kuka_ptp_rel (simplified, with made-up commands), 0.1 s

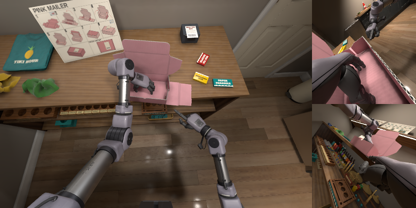R joints -22 14 121 63 -46 -55, 394 -170 797, 39 36 -85, 61 58 53, 0, tips 41 83 84, 30 144 97, 5 40 64, -11 38 59, -27 36 55. L joints 37 -12 77 31 -110 -74, 554 75 877, -2 -2 -100, 6 100 -2, 80, tips 14 0 124, 25 -94 126, 5 -94 125, -15 -94 122, -38 -93 108. Torso joints 519. Base. Head 0 69. Camera 216 1 1526, 36 0 -93, 0 -100 0

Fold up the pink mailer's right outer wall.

R: PTP_REL {A1 2.20, A2 -0.80, A3 -2.24, A4 -0.33, A5 0.35, A6 0.01}
L: PTP_REL {A1 0.10, A2 0.03, A3 -0.13, A4 0.02, A5 0.05, A6 -0.02}
L: GRIP(82.5)
